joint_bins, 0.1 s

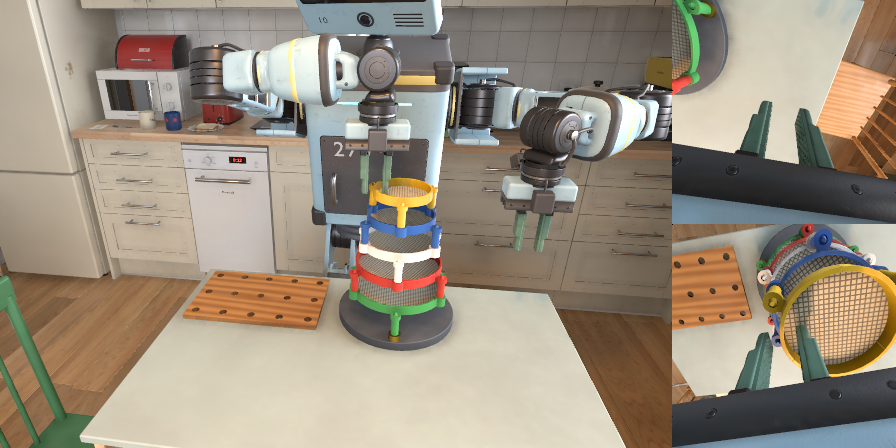R joints 121 10 -88 97 -74 93 -98, 391 23 392, 1 0 -100, -9 100 0, 26. L joints 112 63 -94 118 94 -91 54, 406 306 302, 0 0 -100, 0 100 0, 26. Torso joints 489. Base. Camera 1178 65 673, -90 -13 -41, -14 99 0

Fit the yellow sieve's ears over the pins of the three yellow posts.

131 128 131 126 131 132 127 61 128 128 128 128 128 128 128 60 128 128 128 128
